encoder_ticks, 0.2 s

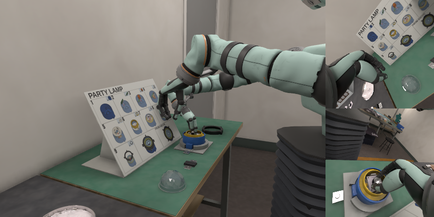R joints 71 38 -54 63 146 -112 -34, 510 -130 63, -26 -8 -96, -33 94 1, 8, tips 13 25 104, 13 54 105, 5 38 53. L joints 80 63 -54 97 96 -79 50, 595 187 217, 0 0 -100, -91 41 0, 7, tips 12 -29 104, 18 -49 105, 4 -49 106. Torso joints 220. Camera 582 876 401, 5 -97 -23, -100 -5 -1
2851,2482,1430,2760,3709,777,1666,8,13,25,104,13,54,105,5,38,53,2953,2770,1429,3149,3143,1152,2615,7,12,-29,104,18,-49,105,4,-49,106,220

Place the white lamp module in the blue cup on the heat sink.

2847,2478,1430,2755,3704,780,1659,0,14,39,100,15,40,100,5,38,53,2953,2770,1429,3149,3143,1152,2615,7,13,-29,104,18,-50,105,4,-49,106,220
